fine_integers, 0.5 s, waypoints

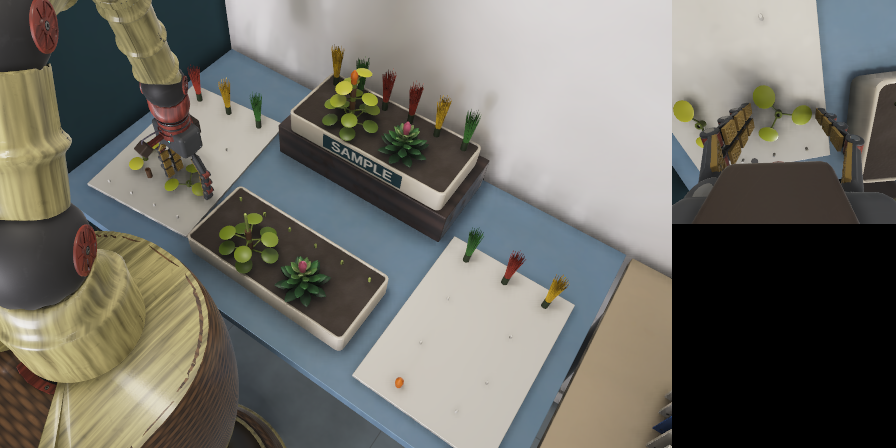R 449 287 31, 0 -1 -100, -8 -100 1, 100. Base. Camera -54 -436 1053, 48 32 -82, 58 -81 3
44929,28719,3138,31325,-1199,16,10013,0,0,0

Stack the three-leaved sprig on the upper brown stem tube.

44872,28687,2970,31412,-1192,29,8015,1,4,0
